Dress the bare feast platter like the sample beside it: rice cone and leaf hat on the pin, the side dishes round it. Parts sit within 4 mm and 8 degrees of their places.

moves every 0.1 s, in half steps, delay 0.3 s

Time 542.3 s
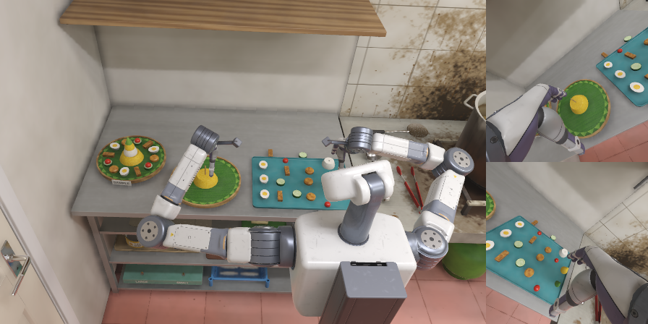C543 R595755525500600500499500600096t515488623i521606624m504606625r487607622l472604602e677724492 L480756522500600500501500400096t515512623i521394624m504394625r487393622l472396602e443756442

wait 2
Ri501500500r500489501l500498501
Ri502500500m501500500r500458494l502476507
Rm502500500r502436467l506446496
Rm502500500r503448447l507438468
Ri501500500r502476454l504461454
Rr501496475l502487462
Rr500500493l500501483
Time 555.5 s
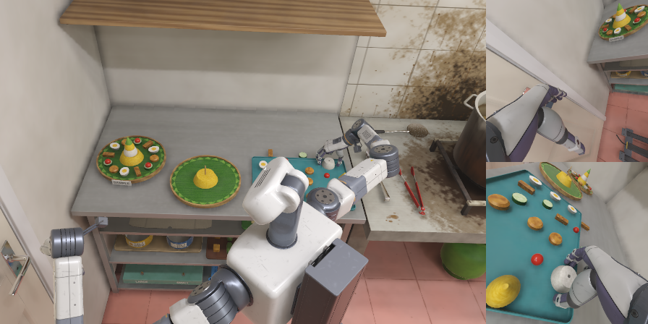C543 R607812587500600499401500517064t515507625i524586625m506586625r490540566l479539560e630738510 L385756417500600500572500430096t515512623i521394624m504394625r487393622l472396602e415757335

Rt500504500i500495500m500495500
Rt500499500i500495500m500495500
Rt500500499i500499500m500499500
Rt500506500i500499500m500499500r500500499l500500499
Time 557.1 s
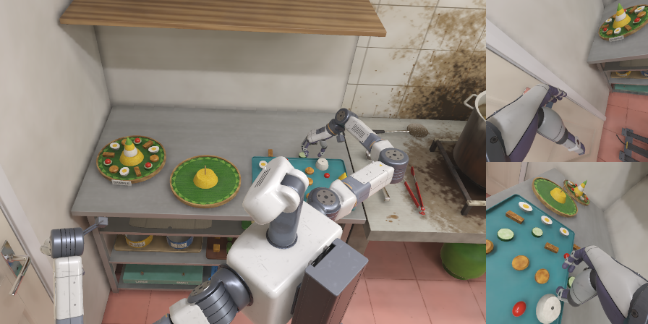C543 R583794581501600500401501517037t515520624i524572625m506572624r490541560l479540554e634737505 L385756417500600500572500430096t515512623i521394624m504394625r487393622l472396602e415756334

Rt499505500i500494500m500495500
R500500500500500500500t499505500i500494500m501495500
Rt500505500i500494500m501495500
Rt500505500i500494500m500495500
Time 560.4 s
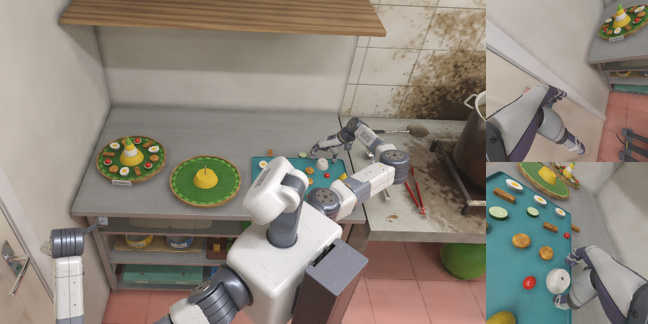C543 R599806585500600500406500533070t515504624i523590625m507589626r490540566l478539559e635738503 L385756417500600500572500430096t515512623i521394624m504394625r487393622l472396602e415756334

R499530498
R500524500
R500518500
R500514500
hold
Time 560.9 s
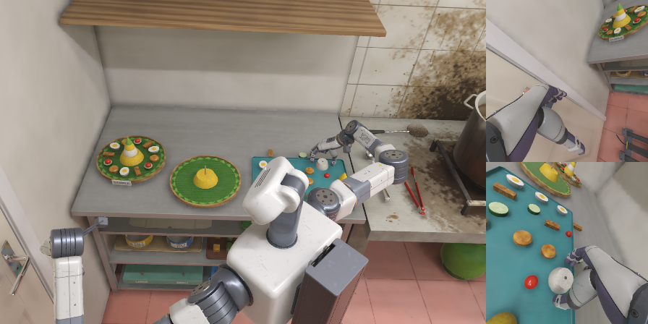C543 R599810585501600500406500533070t515504624i523590625m507589626r490540566l478539559e635738504 L385756417500600500572500430096t515512623i521394624m504394625r487393622l472396602e415756334

hold
hold
Rt500507500i500495500m500495500
hold
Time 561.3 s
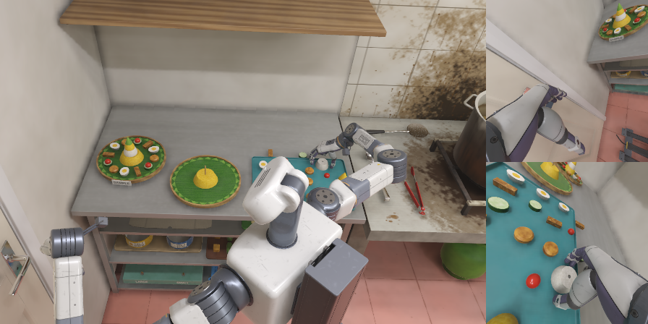C543 R599812585501600500406500533070t515504624i523590625m507589626r490540566l478539559e634738505 L385756417500600500572500430096t515512623i521394624m504394625r487393622l472396602e415756334

Ri500495500m500495500
Rt500505500i500495500m500495500
Rt500504500i500495500m500495500
Rt500504500i500495500m500495500
Rt500499500i500495500m500499500
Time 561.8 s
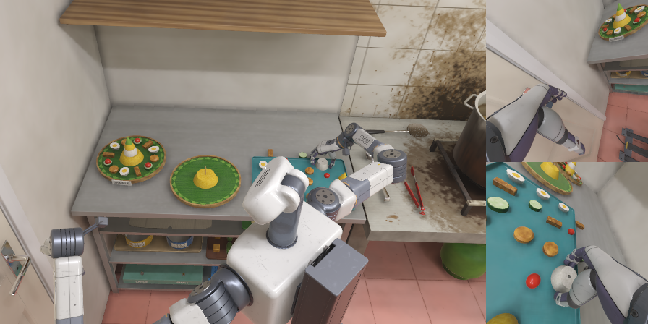C543 R599812585501600500406500533060t515510624i523585625m507585626r490540566l478539559e634738505 L385756417500600500572500430096t515512623i521394624m504394625r487393622l472396602e415756334

Ri500495500
Rt500503500i500499500m500498499
Rt500508500m500496499r500501498l501501498
R500498500r500500497
R500484500i500498500l501500497
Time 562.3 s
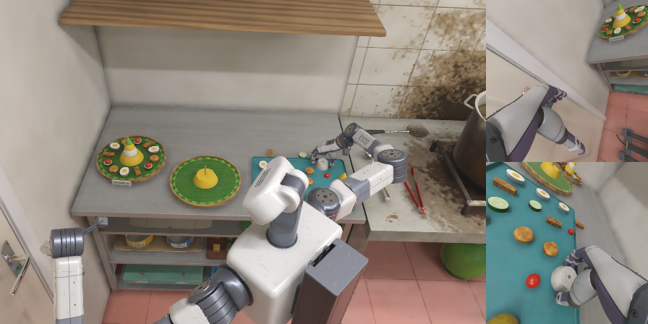C543 R599812585501600500406500533054t515511624i524579626m507581626r490540566l478539559e634738505 L385756417500600500572500430096t515512623i521394624m504394625r487393622l472396602e415756334

R493468498498500501500r500500497l500500498
R470448493m500496499r500500497l500500498
R443436488l500501498
R418434481
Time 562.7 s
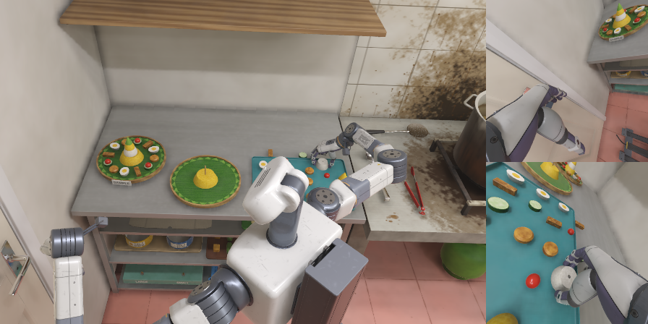C543 R599812585501600500406500533052t515513625i524580626m507580625r490540563l479539557e635738504 L385756417500600500572500430096t515512623i521394624m504394625r487393622l472396602e415756334

R406440478r499501498l500501498e502500496
R398450477e496502505
R393458478
R392464476
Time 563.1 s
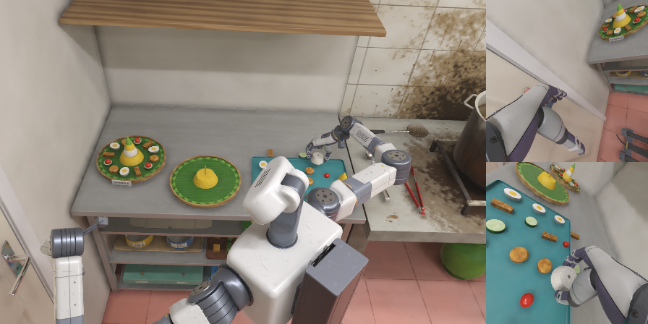C543 R590800583500600500406500533052t515513625i524579626m507580625r490540561l479540555e636737502 L385756417500600500572500430096t515512623i521394624m504394625r487393622l472396602e415756334

R389468476
R389472476
R389478476
R389480476
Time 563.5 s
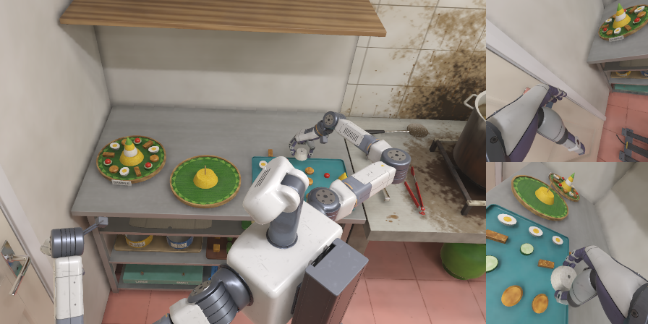C543 R569792578500600500406500533051t515513625i524579626m507580625r490541559l478541553e635736504 L385756417500600500572500430096t515512623i521394624m504394625r487393622l472396602e415756334

R388482474
R388484474
R388486474
R388490474
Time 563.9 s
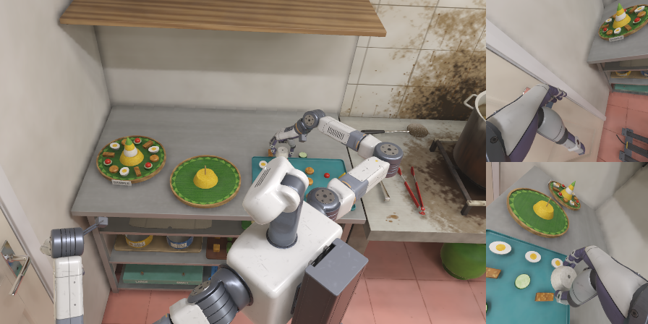C543 R550787574500600500406501533051t515513625i524579626m507580625r490541559l478541553e629735511 L385756417500600500572500430096t515512623i521394624m504394625r487393622l472396602e415756334

R389492476
R386492475
R385494474e423492548 Le500502500
R388498474
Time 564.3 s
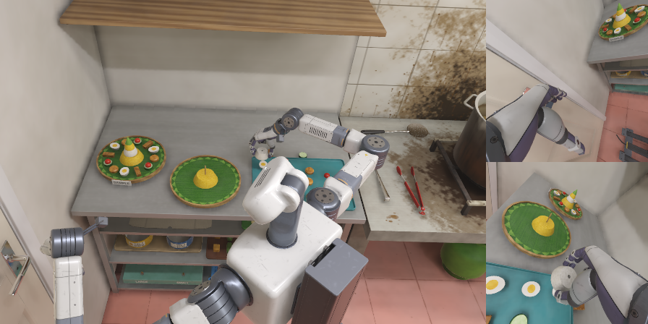C543 R526784568500600500406501533051t515513625i524579626m507580625r490541559l478541553e619735520 L385756417500600500572500430096t515512623i521394624m504394625r487393622l472396602e415756334

R388498474
R388502474
R389502476
R392506476e408496527
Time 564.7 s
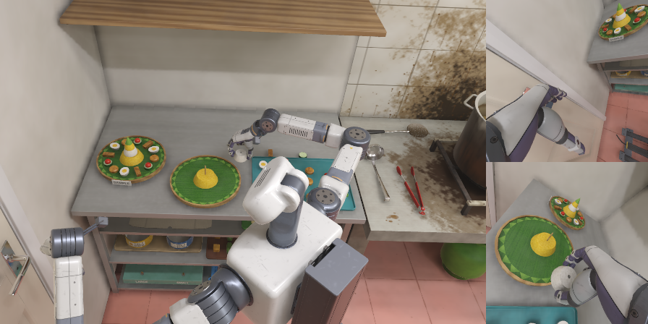C543 R504783563500600500406500533051t515513625i524579626m507580625r490541559l478541553e604734530 L385756417500600500572500430096t515512623i521394624m504394625r487393622l472396602e415757335

R399508476e408494521
R421508482
R448506487
R474504495
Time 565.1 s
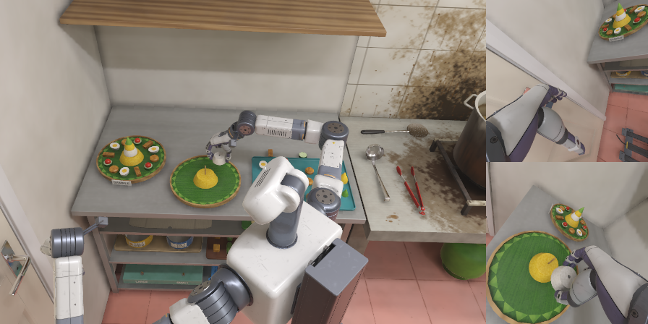C543 R482784558500600499406501533051t515513625i524579626m507580625r490541559l478541553e586734536 L385756417500600500572500430096t515512623i521394624m504394625r487393622l472396602e415756335

hold
hold
hold
hold
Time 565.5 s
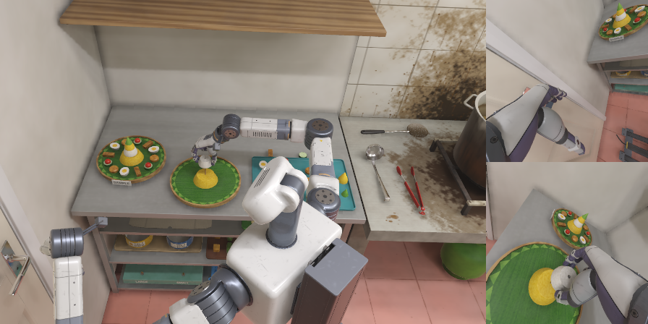C543 R470785555500600499406501533051t515513625i524579626m507580625r490541559l478541553e575734538 L384756417500600500572500430096t515512623i521394624m504394625r487393622l472396602e415756335

hold
hold
Rt501506499m500497500r500501500
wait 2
R500504497
R502510496
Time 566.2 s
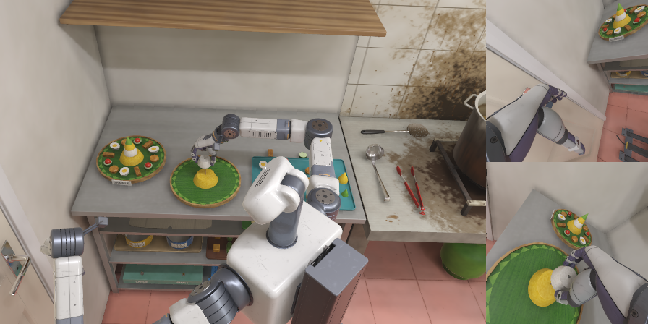C543 R470785555500600500406500533051t515513625i524579626m507580625r490541559l478541553e575734538 L385756417500600500572500430096t515512623i521394624m504394625r487393622l472396602e415756334

R503518498
R502522499
R502528499
R500534500
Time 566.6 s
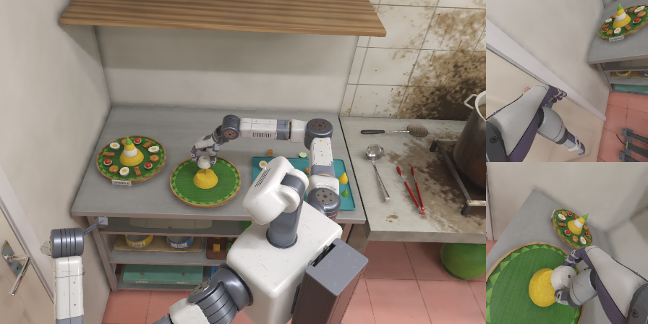C543 R470786554500600500406500533051t516513624i524579626m507580625r490542559l478541553e575734538 L385756417500600500572500430096t515512623i521394624m504394625r487393622l472396602e415756334

R500540500
R500542500
R500538500
R500532500
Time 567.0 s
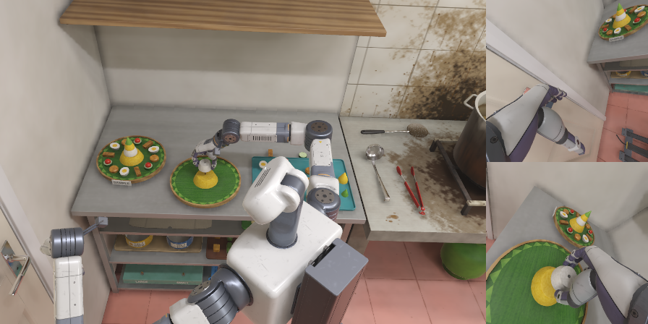C543 R470791554500600500406500533051t516513624i524579626m507580625r490542559l478541553e575736538 L385756417500600500572500430096t515512623i521394624m504394625r487393622l472396602e415756335

R500520500
R499514498
R500506500
hold
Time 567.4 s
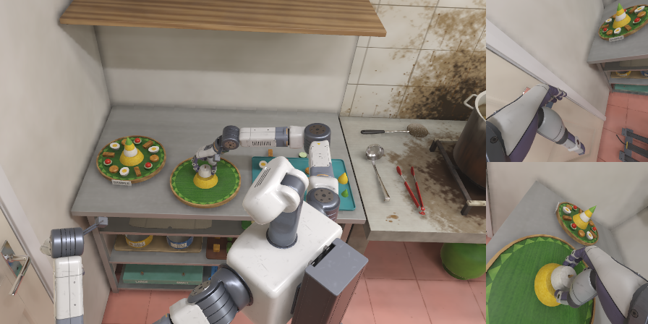C543 R470799554500600500406500533051t516513624i524579626m507580625r490542559l478541553e575739538 L385756417500600500572500430096t515512623i521394624m504394625r487393622l472396602e415756335

hold
Rt500504500m500497500
Rt500502500i500499500m500499500
R500500500t500499500i500501500m500501500
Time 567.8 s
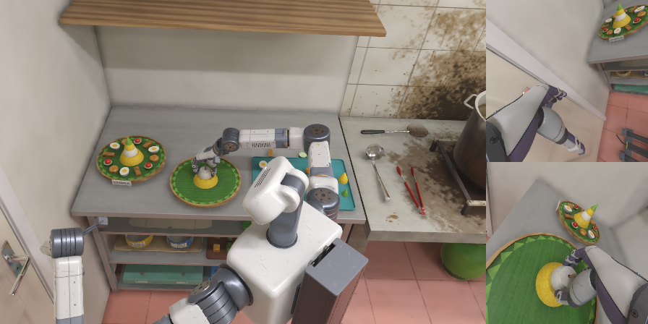C543 R470801554500600500406500533051t516513624i524579626m507580625r490542559l478541553e575740538 L385756417500600500572500430096t515512623i521394624m504394625r487393622l472396602e415756335

Rt500497500i500503500m500503500
Rt500495500i500505500m500505500
Rt500491500i500510500m500509500r500500502l500500502
Rt500493500i500508500m500507500r500499505
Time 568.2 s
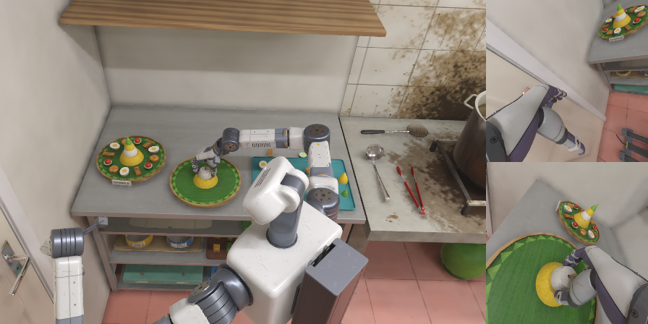C543 R470801554500600500406500533053t516512624i524580626m507581626r490542559l478541553e575740538 L385756417500600500572500430096t515512623i521394624m504394625r487393622l472396602e415756335

hold
R500498500t499499500r500499504l500500502
R500484500r500500502e503486500
R503466500r500500502
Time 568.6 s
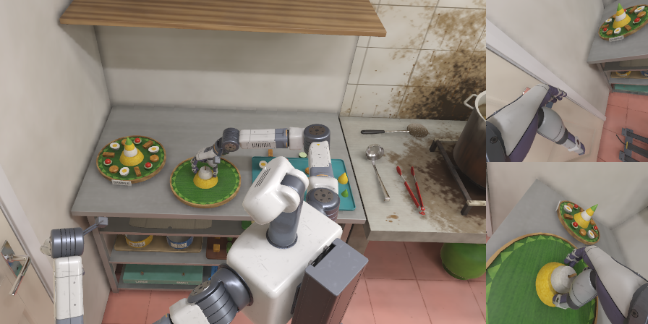C543 R470801554500600500406500533070t516504624i524589626m507589626r490541562l478541555e575740538 L385756417500600500572500430096t515512623i521394624m504394625r487393622l472396602e415756335

R524448512502504499500l500500502
R552440523502510499500
R582448533500518500500
R601464532498522501500l501499501
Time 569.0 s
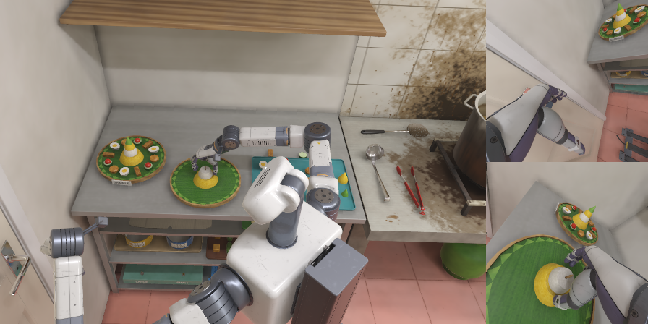C543 R471797555500600500406500533071t515504624i524590626m507590626r490541565l478540557e575738538 L384756417500600500572500430096t515512623i521394624m504394625r487393622l472396602e415757335

R612480526500526500500
R617488522500526500500
R618494517499524498500l500499501
R618500514499524498500
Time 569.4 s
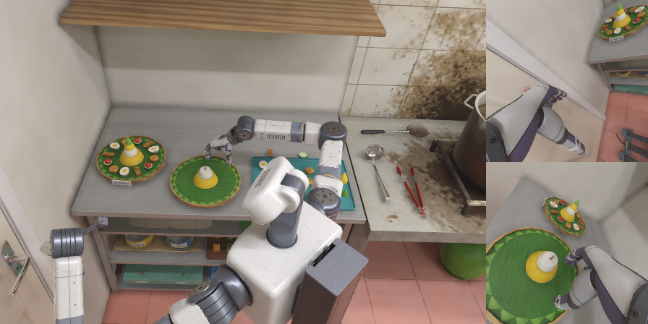C543 R487788561500600500410500544071t515504624i524590626m507590626r490541566l478540559e588735536 L385756417500600500572500430096t515512623i521394624m504394625r487393622l472396602e415757335

R618502511499526498500
R618504507500526500500
R619506506500524500500
R618508504500524500500
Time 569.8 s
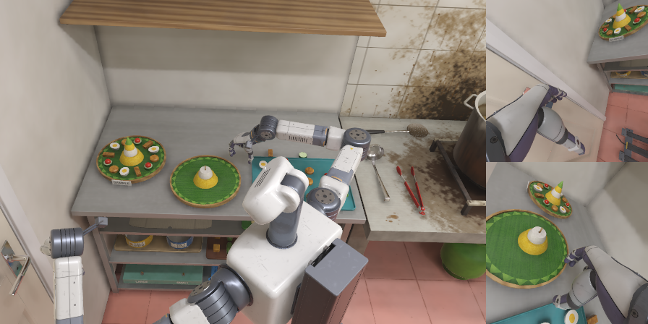C543 R510787564500600500419500559071t515504624i524590626m507590626r490540566l478539560e607735528 L385756417500600500572500430096t515512623i521394624m504394625r487393622l472396602e415757334

R618510504499524498500
R617510502499526498500e569506426 Le500500500
R618512501500526500500e564508422
R619512498500526500500e559508418
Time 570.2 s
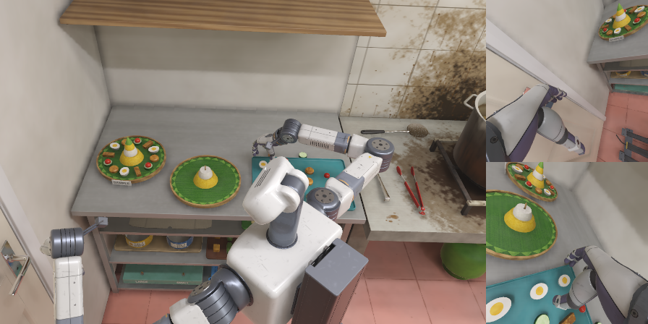C543 R533788565500600500431500572071t515504624i524590626m507590626r490540566l478539560e624736516 L385756417500600500572500430096t515512623i521394624m504394625r487393622l472396602e415757335

R618512497499524498500e552504419
R618514497499524498500e548506417
R618514497500524500500e540500420
R619514496500526500500e536498418
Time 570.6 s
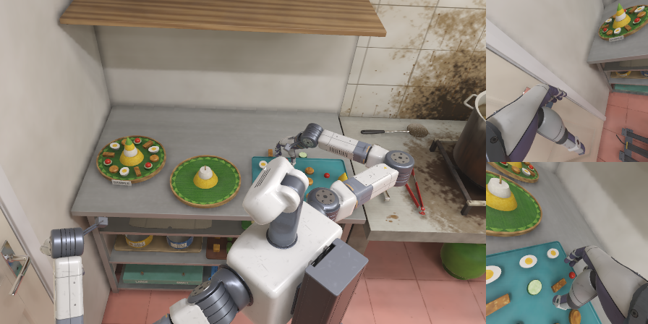C543 R556790565500600500444500583071t515504624i524590626m507590626r490540566l478539560e637737501 L385756417500600500572500430096t515512623i521394624m504394625r487393622l472396602e415757335

R618514494500526500500e528500424
R616514495500526500500e523502428
R616516495500524500500e520500430
R617518492499524498500e515502436
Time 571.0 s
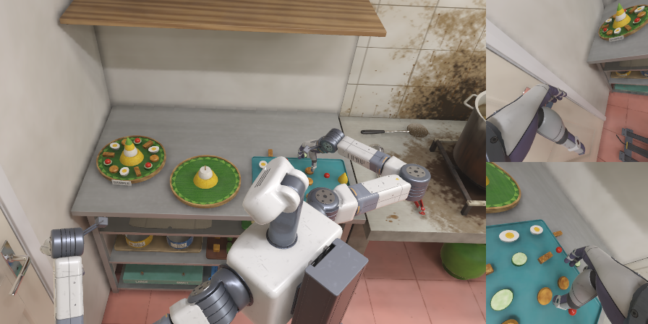C543 R580793565500600500459500591071t515504624i524590626m507590626r490540566l478539560e646737485 L385756417500600500572500430096t515512623i521394624m504394625r487393622l472396602e415757335

R614518492499524498500
R607516492502524499500
R588512494502522499500
R562508496500518500500
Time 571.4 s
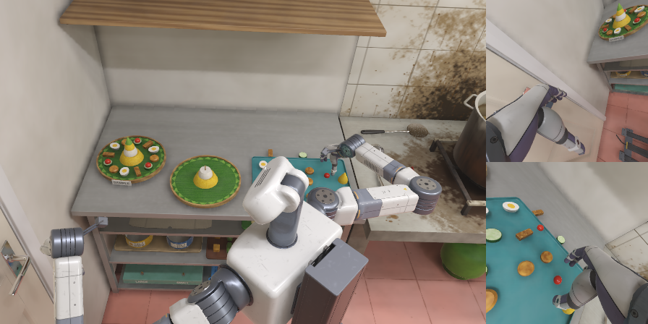C543 R602796564500600499474501597071t515504624i524590626m507590626r490540566l478539560e650737471 L385756417500600500572500430096t515512623i521394624m504394625r487393622l472396602e415756334

R532504499499512498500
R513502500
hold
hold
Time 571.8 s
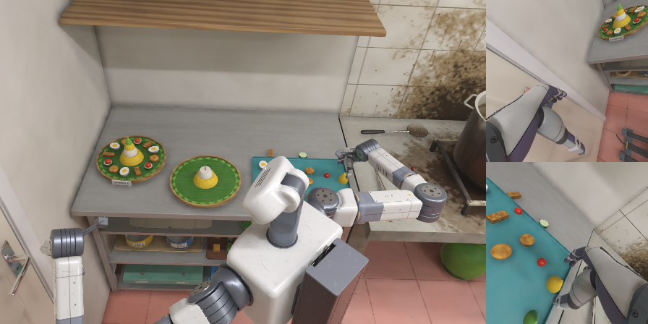C543 R617798563500600500487500599071t515504624i524590626m507590626r490540566l478539560e651737463 L385756417500600500572500430096t515512623i521394624m504394625r487393622l472396602e415756334

hold
R500528500501500502500t500505500i500491500m500495500e500514497
R500554500501502502500e500518503
R500564500t500505500i500497500m500495500e499520506
R500556500t500505500i500498500m500495500e499512508
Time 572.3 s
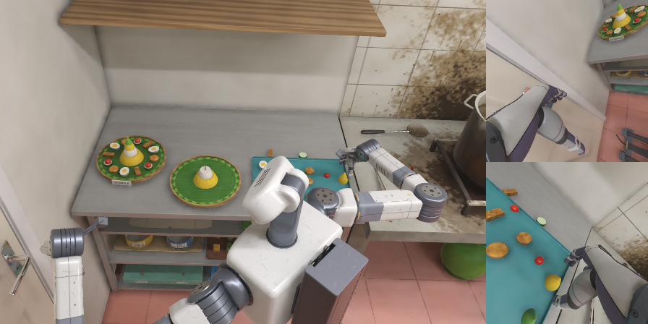C543 R619798563501600499489501599071t515504624i524590626m507590626r490540566l478539560e651737463 L385756417500600500572500430096t515512623i521394624m504394625r487393622l472396602e415756334

R500540500t500502500m500499499e497512510
R500528500t500505500i500496499m500498499r500500498l501501498
Rt500502500i500500499m500498500r500499500l501500500
R500508500t500506500i500498500m500496500r500500498l501500498
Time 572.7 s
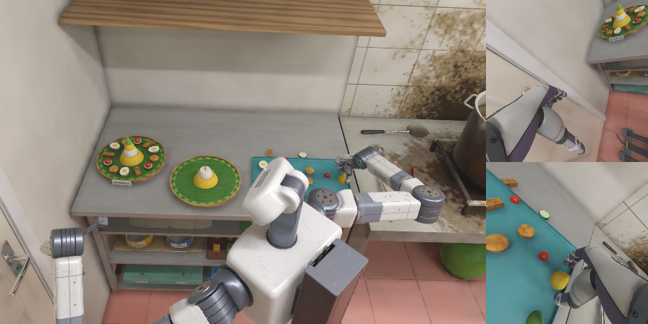C543 R619809563500600500490500600060t515509624i524583626m507584626r490540566l478539560e651740464 L385756417500600500572500430096t515512623i521394624m504394625r487393622l472396602e415757335

Rt500499500i500501500m500499500r500500501l500500501
Rt500499500
Ri500501500
Rt500505500i500495500m500495500
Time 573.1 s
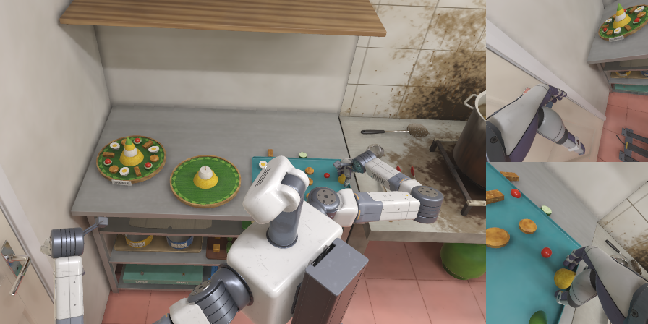C543 R619812563500600500490500600053t515513624i524581625m507581625r490540565l479539559e651741465 L385756417500600500572500430096t515512623i521394624m504394625r487393622l472396602e415756334

Rt500505500m500495500
Rt500505500i500495500
Rt500504500i500495500m500495500
Rt500504500i500495500
Rt500504500i500495500m500496500
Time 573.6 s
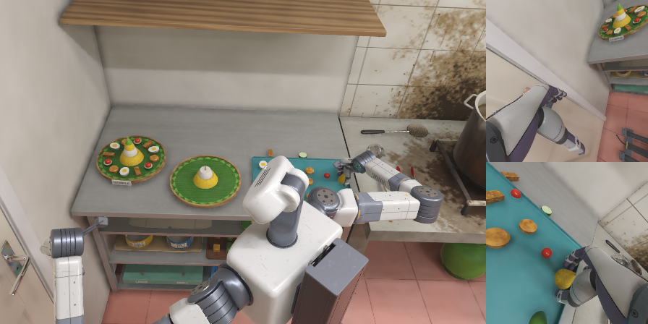C543 R619812563500600500490500600049t515515624i524579625m507579625r490540566l479539560e651741465 L385756417500600500572500430096t515512623i521394624m504394625r487393622l472396602e415756334

Rt500504500i500495500m500495500
Rt500500499i499500500m499500500
Rt500505499i500499499m500499499r500500499l500500499
Rt501507499i500499499r500500497l501500497
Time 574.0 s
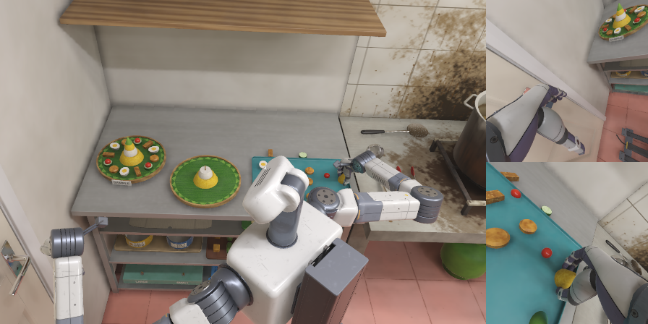C543 R619812563500600500490500600038t515519625i524572625m507573625r490540566l479539560e651741465 L385756417500600500572500430096t515512623i521394624m504394625r487393622l472396602e415756334

R500490500i500497500m500498500
R497474500t500505500r500500497
R478456497m500497500r500500497l500500498
R447444490t500505499i499496499m500496499l500500498
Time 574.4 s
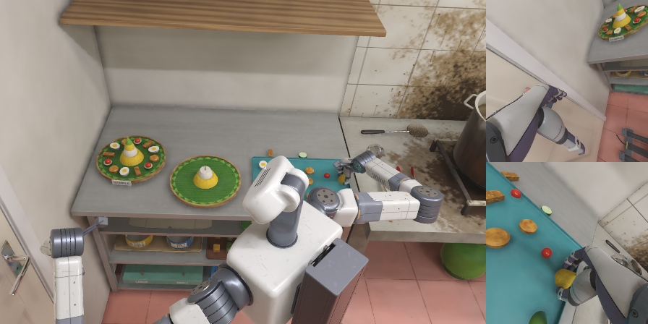C543 R619813563500600500490500600037t515520624i524572625m506573625r490540565l479539559e651741465 L385756417500600500572500430096t515512623i521394624m504394625r487393622l472396602e415756334

R419440486t500506499i500496499m500496499r500501497e498496511
R401444482l500501498e497500520
R392452483e495504534
R390460483e490498550
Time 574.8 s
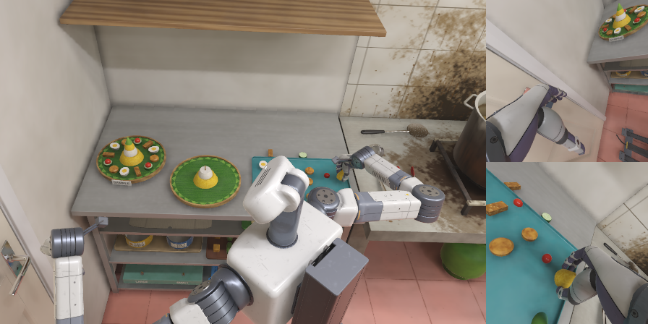C543 R616807563500600500490500600036t515521625i524572626m506572625r490540562l479539556e651739464 L385756417500600500572500430096t515512623i521394624m504394625r487393622l472396602e415756334

R388466484e485500564
R385470484e483500570
R384474485e474500585
R384476485e465498594
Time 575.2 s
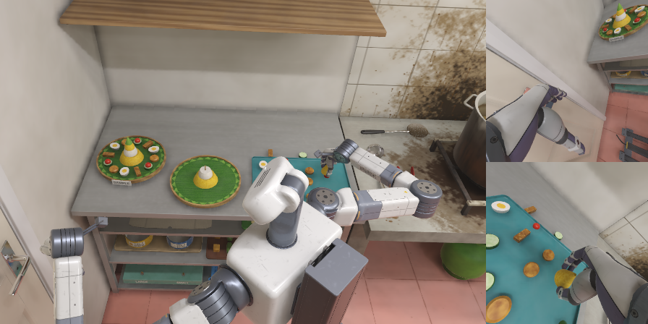C543 R594795559500600500490500600036t515521624i524571625m506572625r490541559l478540554e650739470 L385756417500600500572500430096t515512623i521394624m504394625r487393622l472396602e415757335

R384480485e456498601
R382478486
R382484486
R382486486
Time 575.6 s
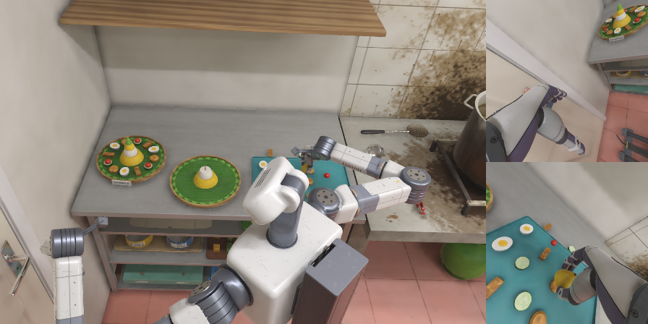C543 R572790555500600500490500600036t515521624i524571625m506572625r490541559l478540554e645739486 L385756417500600500572500430096t515512623i521394624m504394625r487393622l472396602e415757335

R380486487
R382486489
R380490490
R381492492
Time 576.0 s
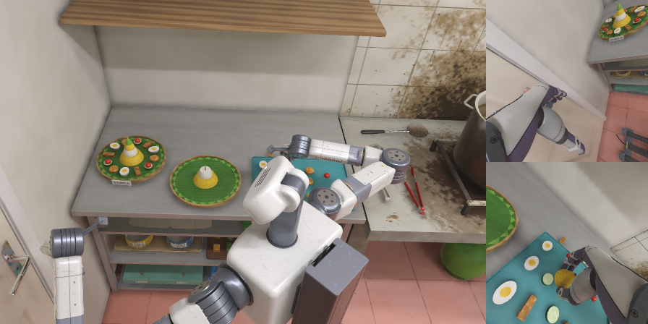C543 R549787552500600500490500600036t515521624i524571625m506572625r490541559l478540554e633737507 L385756417500600500572500430096t515512623i521394624m504394625r487393622l472396602e415756334

R381492492t501507499i499497500r500501499
R381492494500498500500
R382494496e377486550
R382496499e377484540
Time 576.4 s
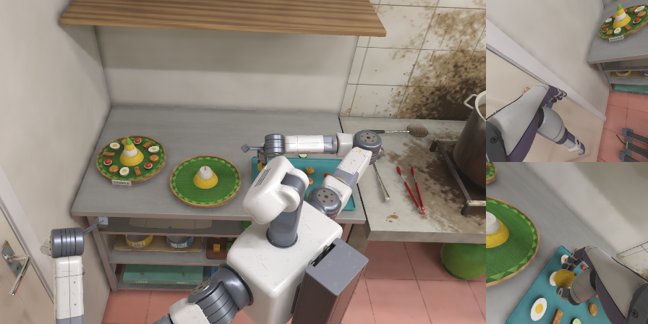C543 R526784550500600500490500600036t515521624i524571625m506572625r490541559l478540554e612734525 L385756417500600500572500430096t515512623i521394624m504394625r487393622l472396602e415756334

R381498502
R379500506
R383504510
R389506518
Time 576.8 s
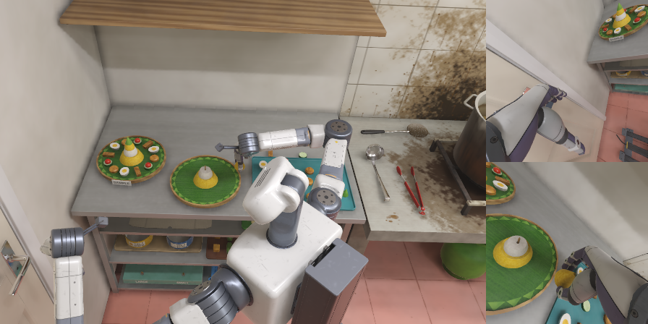C543 R505783549500600500490500599036t515521624i524571626m506572625r490542559l478540554e588731536 L385756417500600500572500430096t515512623i521394624m504394625r487393622l472396602e415757335

R411508524e412500499
R439508528e442496496
R468506524e470500497 Le500500500
R488504514e489502498
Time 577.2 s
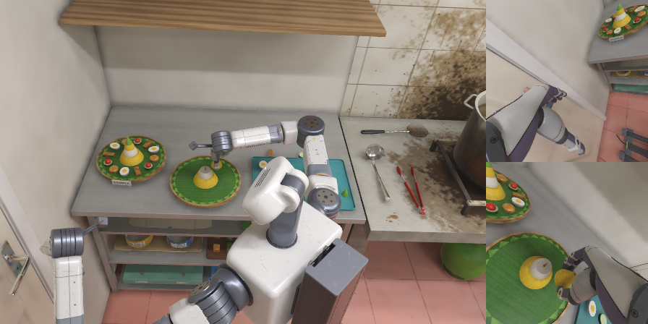C543 R479784551500600500490500599036t515521624i524571626m506572625r490542559l478540553e565731538 L385756417500600500572500430096t515512623i521394624m504394625r487393622l472396602e415757335

R496498505e497500500 Le502494496
hold
R500498500
hold
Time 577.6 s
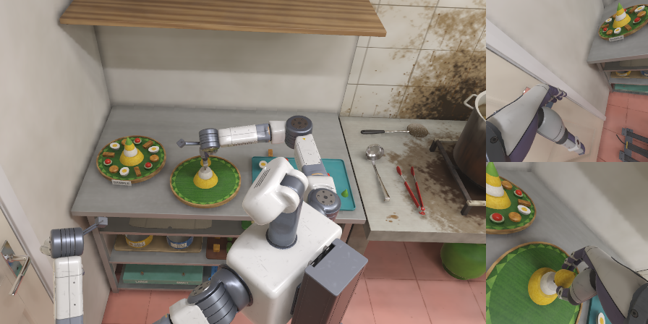C543 R471785555500600500489500599036t515521624i524571626m506572625r490542559l478540553e557731538 L384756417500600500572500430096t515512623i521394624m504394625r487393622l472396602e415757335

hold
hold
R500500500
hold
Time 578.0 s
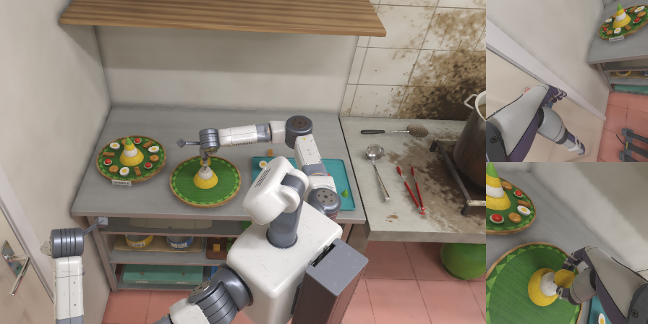C543 R471785555500600500489500599036t515521624i524571626m506572625r490542559l478540553e557731538 L385756417500600500572500430096t515512623i521394624m504394625r487393622l472396602e415756334

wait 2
R497506500
R496512498500502500500
R496520498
R499522498
R499526498
R500526500
